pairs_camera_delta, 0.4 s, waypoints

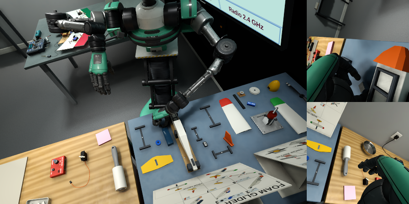R -192 -89 764, 14 59 80, -5 81 -59, 96, tips 15 -12 123, 21 106 124, 4 106 125, -13 107 122, -28 104 102. L 38 128 956, 3 82 57, 94 17 -29, 16, tips 15 -25 124, 15 -69 125, 6 -43 75, -10 -40 66, -21 -39 60. Base. Camera 861, -14 -59 -79

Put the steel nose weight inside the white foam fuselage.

R: position x=+0 y=+0 z=+0 | L: position x=+1 y=+4 z=+6 rotation rx=+0.2 ry=+0.2 rz=+1.1 grip=+1 thumb thumb_x=+0 thumb_y=+1 thumb_z=+0 index index_x=+0 index_y=+0 index_z=+0 middle middle_x=+0 middle_y=+0 middle_z=+0 little little_x=+0 little_y=+0 little_z=+0 | base forward=+0 left=+0 turn_left=+0.0
